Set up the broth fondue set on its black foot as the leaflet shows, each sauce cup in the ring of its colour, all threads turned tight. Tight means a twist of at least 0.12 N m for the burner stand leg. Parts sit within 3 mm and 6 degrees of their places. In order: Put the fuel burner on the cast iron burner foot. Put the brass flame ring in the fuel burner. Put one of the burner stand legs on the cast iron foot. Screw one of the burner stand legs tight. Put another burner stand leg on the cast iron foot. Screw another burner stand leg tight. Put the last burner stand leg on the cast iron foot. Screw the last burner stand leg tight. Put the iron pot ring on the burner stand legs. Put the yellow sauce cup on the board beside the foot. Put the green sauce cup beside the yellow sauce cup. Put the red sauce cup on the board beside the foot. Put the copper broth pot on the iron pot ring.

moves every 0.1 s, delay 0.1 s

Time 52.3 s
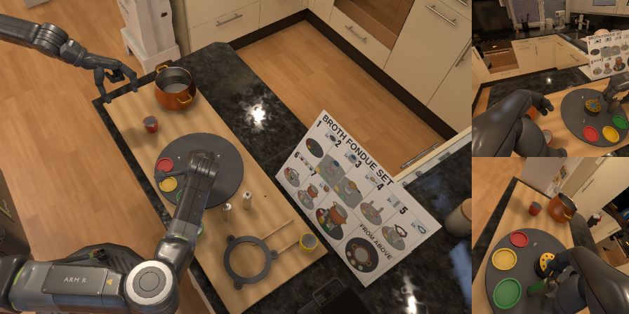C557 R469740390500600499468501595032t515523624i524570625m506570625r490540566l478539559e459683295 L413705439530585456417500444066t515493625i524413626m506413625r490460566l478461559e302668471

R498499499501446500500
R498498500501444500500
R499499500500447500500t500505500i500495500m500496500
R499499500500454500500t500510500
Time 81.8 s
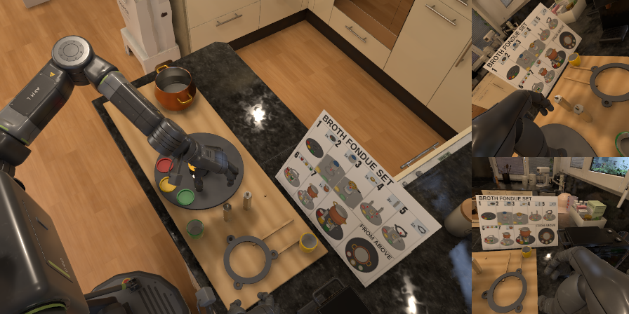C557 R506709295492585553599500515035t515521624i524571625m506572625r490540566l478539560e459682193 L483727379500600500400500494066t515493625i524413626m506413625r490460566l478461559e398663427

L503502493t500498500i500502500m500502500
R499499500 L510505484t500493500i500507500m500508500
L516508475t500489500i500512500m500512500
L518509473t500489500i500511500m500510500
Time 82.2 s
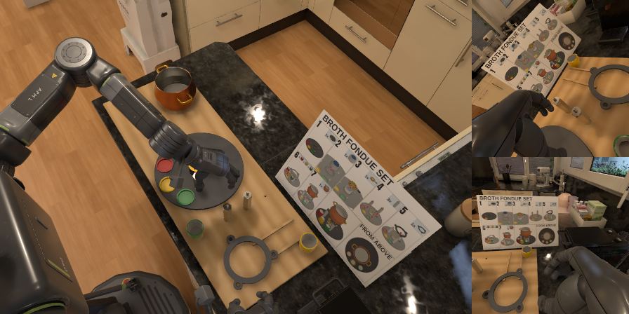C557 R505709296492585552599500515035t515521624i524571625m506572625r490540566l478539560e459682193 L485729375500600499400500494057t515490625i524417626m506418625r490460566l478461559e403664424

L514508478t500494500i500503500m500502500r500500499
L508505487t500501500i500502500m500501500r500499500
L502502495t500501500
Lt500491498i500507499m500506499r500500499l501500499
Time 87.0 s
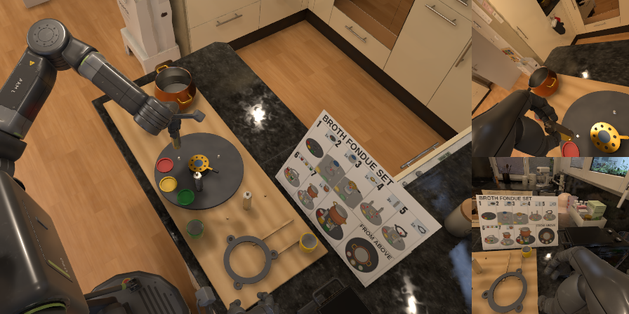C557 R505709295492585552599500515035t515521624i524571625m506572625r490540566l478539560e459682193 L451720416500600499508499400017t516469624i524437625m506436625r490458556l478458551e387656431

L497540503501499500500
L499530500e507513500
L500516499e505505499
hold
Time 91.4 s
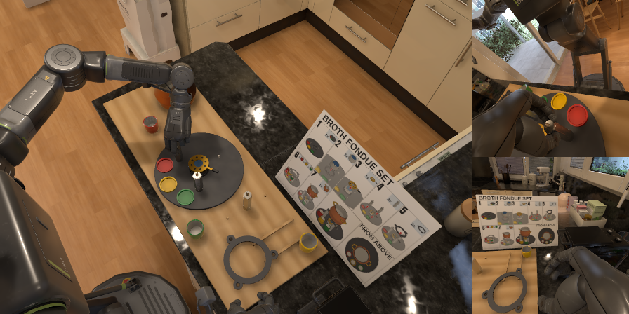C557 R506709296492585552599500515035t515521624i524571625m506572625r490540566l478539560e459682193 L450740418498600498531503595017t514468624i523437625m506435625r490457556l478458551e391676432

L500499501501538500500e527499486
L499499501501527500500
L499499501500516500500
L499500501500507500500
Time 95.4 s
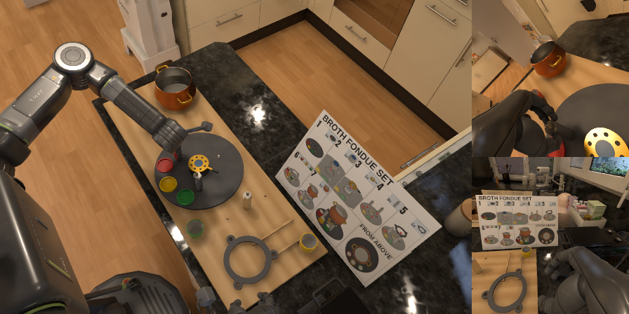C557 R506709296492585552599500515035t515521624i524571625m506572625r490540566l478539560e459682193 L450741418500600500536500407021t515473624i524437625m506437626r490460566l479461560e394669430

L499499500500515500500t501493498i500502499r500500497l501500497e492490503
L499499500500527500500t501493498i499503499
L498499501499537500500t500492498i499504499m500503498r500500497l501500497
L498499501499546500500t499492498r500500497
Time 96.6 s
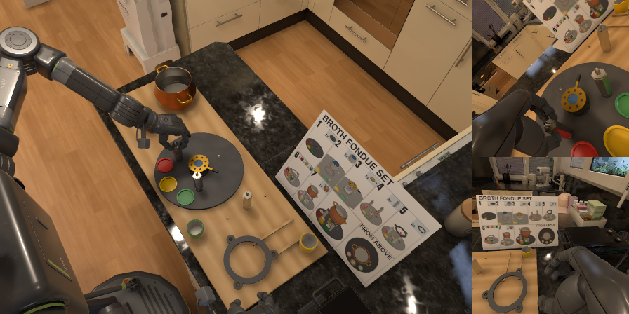C557 R505709296492585552599500515035t515521624i524571625m506572625r490540566l478539560e459682193 L450741417499600500402499480018t516469624i524436625m506437625r490460557l479460552e357665438

L499499501500533499500
L499499501499530499500
L499499501499531500500m500507498r500498499l500499499e498515502
L499499501500533500500e501528503
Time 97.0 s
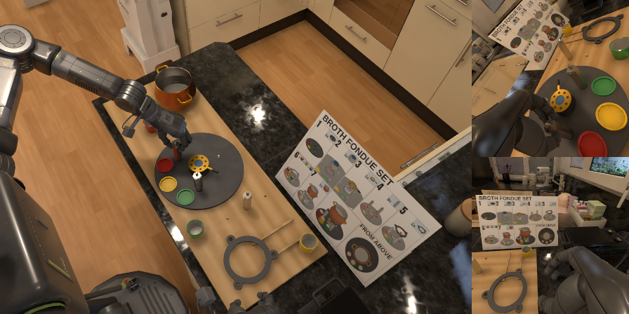C557 R505709295492585552599500515035t515521624i524571625m506572625r490540566l478539560e459682193 L450741417499600500403499524018t516469624i524437625m506437625r490459557l478459551e355666438

L499499501499534499500e503533503
Re500499500 L499499501499537500500e511531501
L499499501499544500500
L499499501499551500500
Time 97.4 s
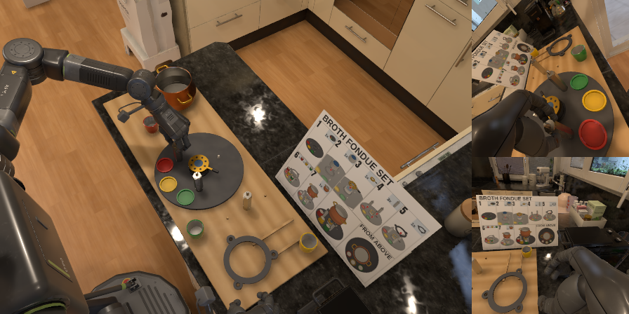C557 R505709295492585552599500515035t515521624i524571625m506572625r490540566l478539560e459682193 L450741418500600501429499570018t515469624i524437625m506437625r490457556l478458550e360678439

L499499500499553500500
L499499500499553500500
L499499500500553500500e549502489
Re500501500 L499499500500550500500t498492498i500505499m500505498
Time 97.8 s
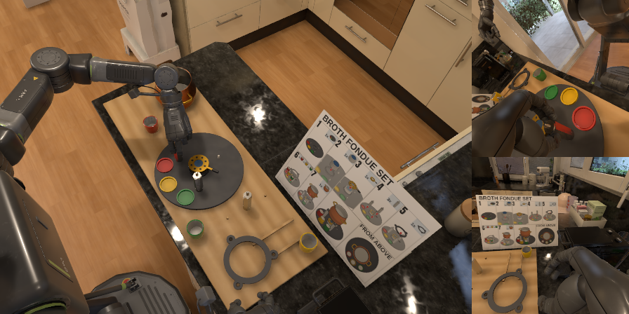C557 R506709296492585552599500515035t515521624i524571625m506572625r490540566l478539560e459681193 L450741418501600500495500600018t515470624i523437625m506437625r490457556l478458550e377681437

L499499500500544500500t498494498i500503499e541494487
L498499500500535500500t498493498
L498498500501524500500t499491498i499503499
L499499500500514501500t499493498i499502499m500504498
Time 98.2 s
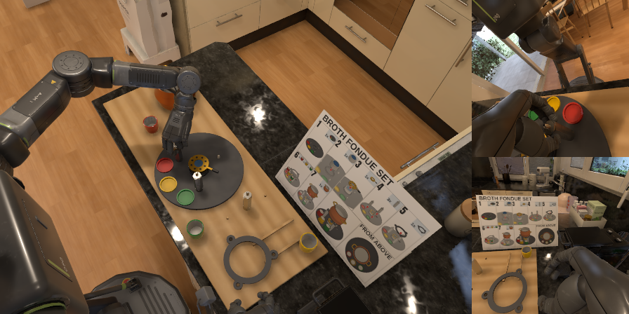C557 R506709296492585552599500515035t515521624i524571625m506572625r490540566l478539560e459681193 L450741417500600499545500589018t514471624i524438624m506437625r490457556l478458550e390680432

Li499502500
hold
Lt500493499m500504499
hold
Lt500494499m500503499
L499499500500496499500t500498499i500501499m500501499
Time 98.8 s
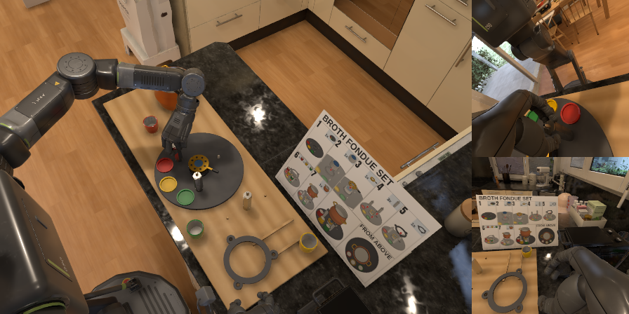C557 R506709296492585552599500515035t515521624i524571625m506572625r490540566l478539560e459681193 L450741418499600499549501587018t514471624i523438625m506437625r490457556l478458550e392680432

L498499500500490499500t500500499i500499500m500499500
L498499500500479500500t500501500m500499500e484498507
Re501503501 L499499500500469500500t500502500i500498500m500498500
L499499501500459500500t500502500i500497500m500498500e465498513
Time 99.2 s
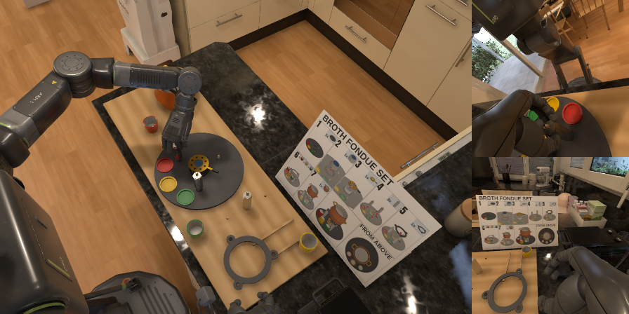C557 R506709296492585552599500515035t515521624i524571625m506572625r490540566l478539560e459681193 L450741417500600500530501595021t514472624i524436625m506435625r490457556l478458550e385680434

Re501503501 L499500501500452500500t500504500i500496500m500496500
L498498501500448500500t500502500
L499498501500447499500t501502500i500497500r500501502l500501501
L499501501500448500500i500498500m500498500r500503503l501502505
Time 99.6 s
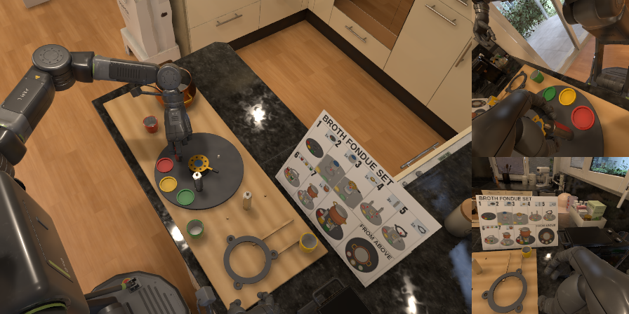C557 R505709296492585552599500515035t515521624i524571625m506572625r490540566l478539560e459682193 L450741418499600500464500593028t513475624i524432625m506431625r490457556l478458550e367678439

L499499500500450499500i500498500r500502506l500501504
Re500501500 L499498499500455499500r500501504l501502504e470485501
L499499499499460499500r500500503l500501504
L500499500499464500500r500500502l501501504
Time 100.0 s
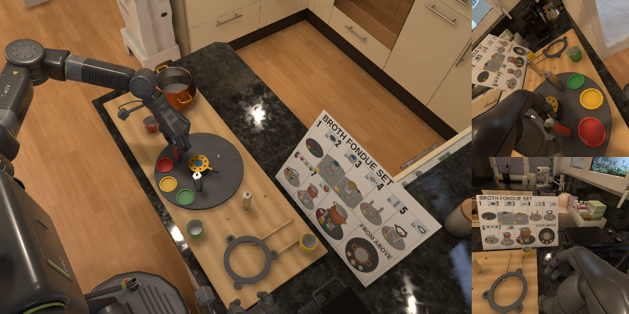C557 R505709296492585552599500515035t515521624i524571625m506572625r490540566l478539560e459682193 L450741418500600500414500551031t514476624i524430625m506430625r490460561l478461555e355673439

L500500500500466500500r500500502e493485499
L500499500500466500500r500500502
L500499500500466500500r500500502l500500501
L500500500500464501500r500500502
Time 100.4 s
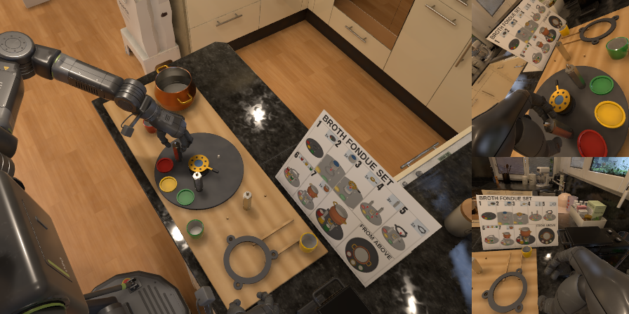C557 R505709296492585552599500515035t515521624i524571625m506572625r490540566l478539560e459682193 L450741417500600500400500505031t514476624i524430625m506430625r490460564l479461559e353669439

L501499501500461500500
L501499501500458499500e521501500
L501499501500453500500
L501499501500449500500
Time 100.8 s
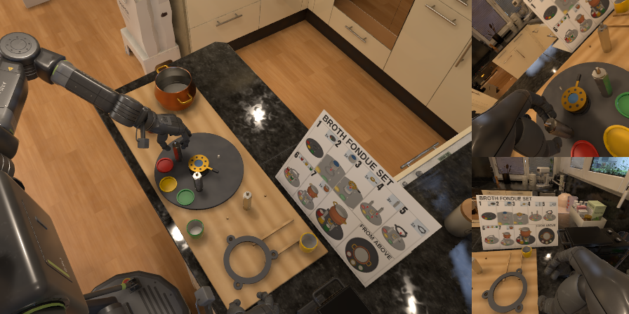C557 R505709296492585552599500515035t515521624i524571625m506572625r490540566l478539560e459682193 L450741417500600499413500451031t514476624i524430625m506430625r490460566l479461559e361670439

L501500500500447500500e549502494
L500500501501447500500
L500499501500447501500e551503487
L499500500500448501500t501498500i500502500m500503500
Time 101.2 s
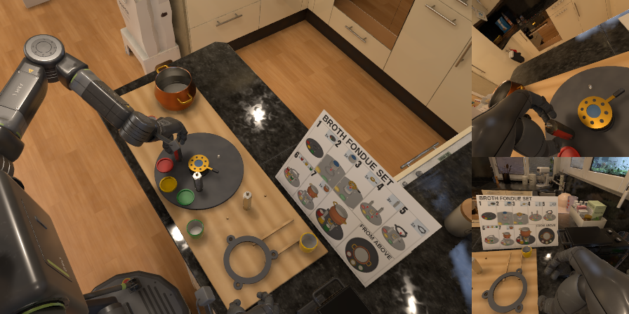C557 R505709295492585552599500515035t515521624i524571625m506572625r490540566l478539560e459682193 L450741418501600500468500405031t514476624i524430625m506430625r490460566l479461559e380672436

L499500500500454501500t501493500i500508500m500505500e540504485
L499500500500461501500t501494500i500507500e531497487
L499499501500472501500t500497500m500505500
L499499501500484501500t501503500i500503500m500505500
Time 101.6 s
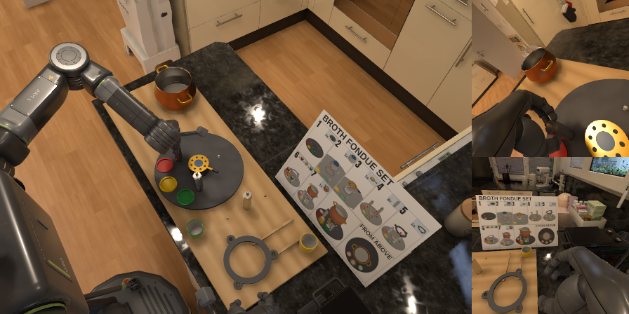C557 R506709295492585552599500515035t515521624i524571625m506572625r490540566l478539560e459682193 L450741417500600500528500404022t514473624i524436625m506434625r490460566l479461559e393672431

L499500501499498500500t502497500i500501500m500501500
L499500501499509500500t502491498i499503499m500502499r500500498l500499498
L499500501500522500500t501489498i499504499r500500497l501500497
L499499501500533500500t500494499i499502499m500500499l501500497
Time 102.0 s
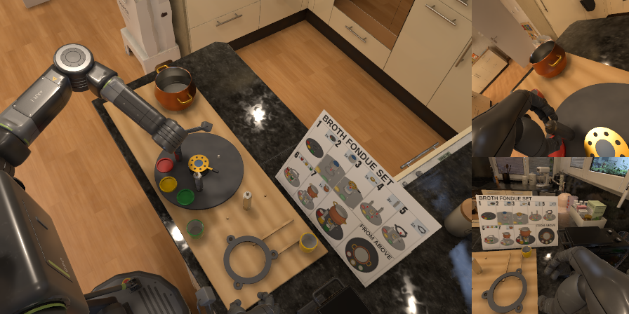C557 R506709296492585552599500515035t515521624i524571625m506572625r490540566l478539560e459682193 L450741417500600500527500404020t515472624i524437625m506438625r490460565l479461558e391672432

L499499501500543500500t500494498i500503499m500500499r500500497l501499498
L498500501500550500500t500493498i500504499m500501499r500500497l500500498e457493515
L498500501500553499500t500491498i500505499m500502499l500500498
L499499501499554499500t500490497m500503499r500500497l500500498e448496511
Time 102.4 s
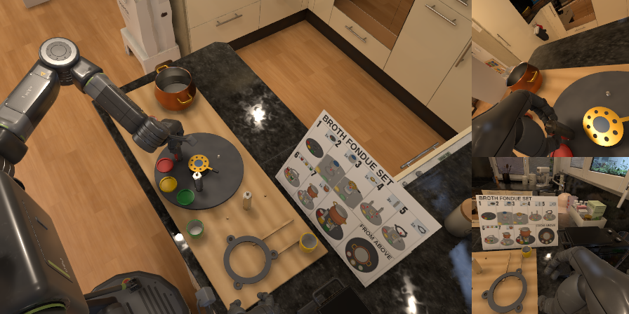C557 R505709295492585552599500515035t515521624i524571625m506572625r490540566l478539560e459682193 L450741417500600500467500406019t515471624i524437625m506438624r490460561l479460555e376670437

L499499501499554500500t500489497i499506498l500499498
L499499500500553500500i499507498m500503499r500499497l500499498
L499499500500549499500t499488497i498509497m500504499l500499498e462498502
L499500500499544499500t499489497
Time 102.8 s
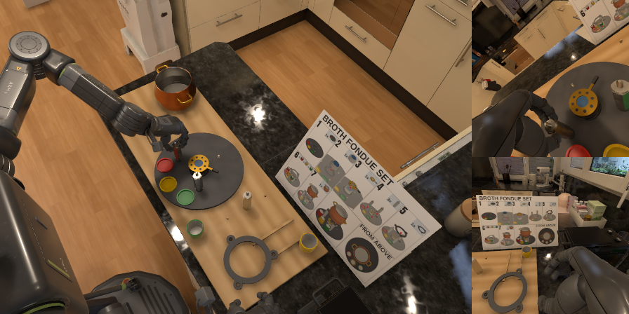C557 R505709296492585552599500515035t515521624i524571625m506572625r490540566l478539560e459682193 L450741418499600500412499453017t515470623i524437625m506438624r491459558l479460553e358669439

L499500500499540499500r499499499l500499499
L499499500499536499500l500499499
L499499500500533499500
L499500500500531500500m500505498r500498499
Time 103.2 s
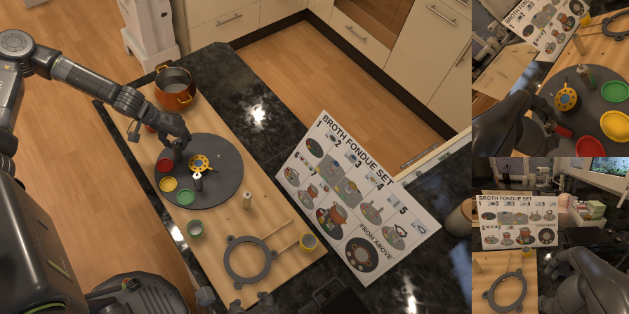C557 R505709296492585552599500515035t515521624i524571625m506572625r490540566l478539560e459682193 L450741418500600500400500506017t514469623i523437625m506438624r490459557l478458551e354668439

L499500500500532500500e502515502
Re500498500 L499499500499534500500e504527502
Re500500500 L499499500499536500500e509529501
L498500500499542500500
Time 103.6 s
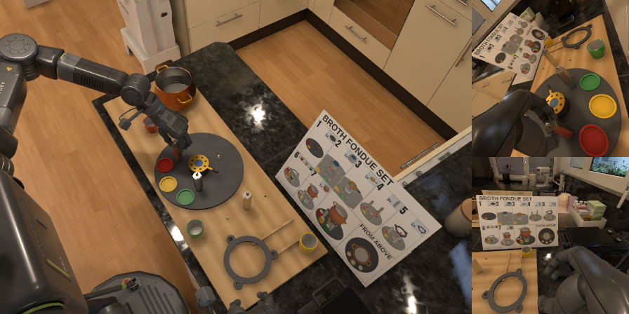C557 R506709296492585552599500515035t515521624i524571625m506572625r490540566l478539560e459682193 L450741418500600500413500549017t514469623i523437625m506438624r490457556l478458551e356676439

L498499500499548500500
L499499500499553500500
L499499500500555500500e548506493
L498499500500554500500
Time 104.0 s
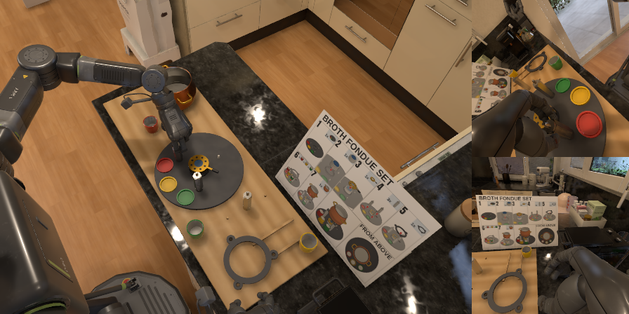C557 R506709296492585552599500515035t515521624i524571625m506572625r490540566l478539560e459682193 L450741418500600500463500593017t513469623i523437625m506438624r490457556l478458551e371682438

L498499500500553500500t503490498
L498499500500547500500e542497487
L498499500500539500500
L497499501500528500500e524492491
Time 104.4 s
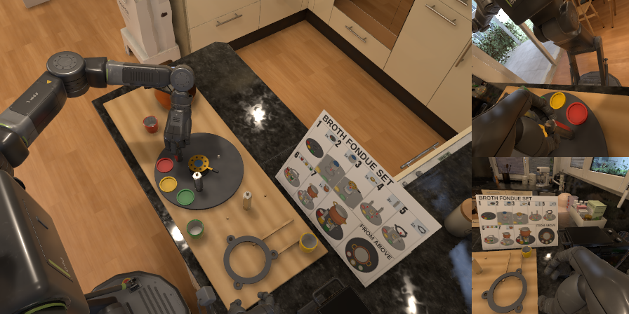C557 R506709296492585552599500515035t515521624i524571625m506572625r490540566l478539560e459682193 L450741417501600499531501595017t514470624i523438625m506438624r490457556l478458551e388681433

L497499501500518501500t502488497i499508498m500504499
L497499501501508500500
L497499501501503500500
hold
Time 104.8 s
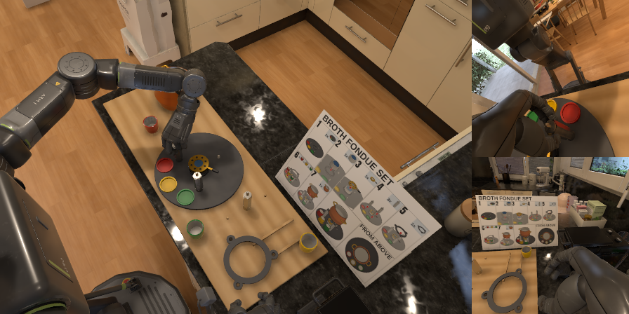C557 R506709295492585552599500515035t515521624i524571625m506572625r490540566l478539560e459681193 L450741417500600500552500585017t514470624i523438625m506439624r490457556l478458551e392680431

hold
L498499501500499500500
hold
hold
L498500501500494500500t501494498i500504499m500502499
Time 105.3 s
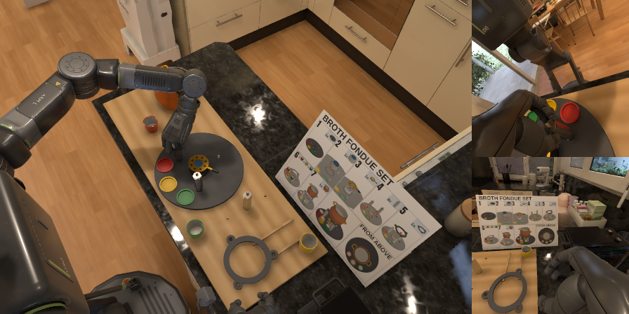C557 R506709296492585552599500515035t515521624i524571625m506572625r490540566l478539560e459681193 L450741417500600499553501585017t514470624i523438625m506438624r490457556l478458551e392680431

L498500501500488500500t500501500i500501500m500501500
L497499501500478500500i500499500m500499500
L498499501500467500500t501501500i499498500m500498500
L498500501500456500500t501502500i500497500m500498500
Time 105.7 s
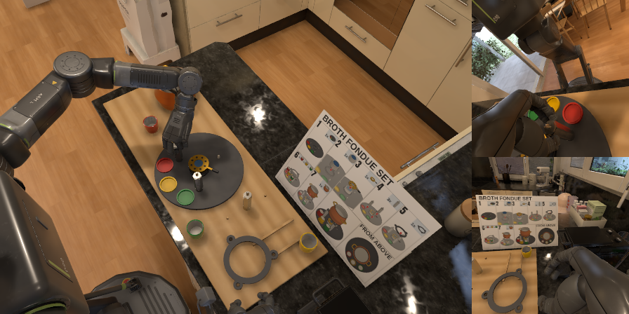C557 R506709296492585552599500515035t515521624i524571625m506572625r490540566l478539560e459681193 L450741418500600500527500596021t512473624i524437625m506436625r490457556l478458551e386681434

L498500501500449500500t501502500i500497500m500498500e453498514
L499499500500446499500t501504500i500494500m500494500r500502504l500501503
L499498500500445499500m500494500r500501503
L500498500500446499500t501502500m500495500r500502507l501502506e453492506
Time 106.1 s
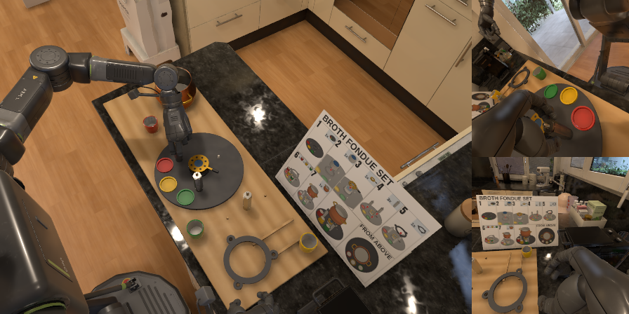C557 R505709296492585552599500515035t515521624i524571625m506572625r490540566l478539560e459682193 L450741418499600501457499590030t514476624i523431625m506430625r490458559l478459553e368680439

L500498500499447499500t501501500m500499500l500501503
Re500500499 L500498499499453499500r500500504l500500503e470483501
L500499499499459499500r500500502l500500502
L500499499500463499500r500500502
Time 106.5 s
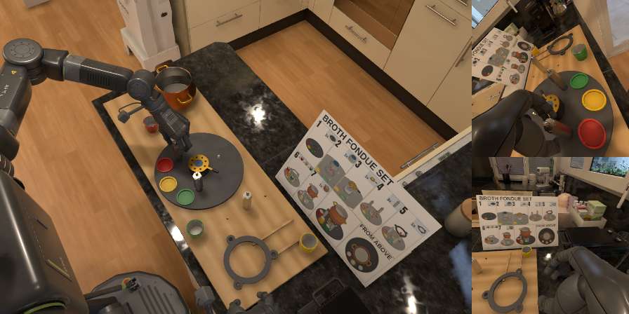C557 R505709296492585552599500515035t515521624i524571625m506572625r490540566l478539560e459682193 L450741418499600500411499545032t515477624i523430626m506429625r490459564l478460557e355674439

L500499500500465500500
L500499500499466500500r500500502l501500501e499488499
L500499500499466500500
L500499500500464500500
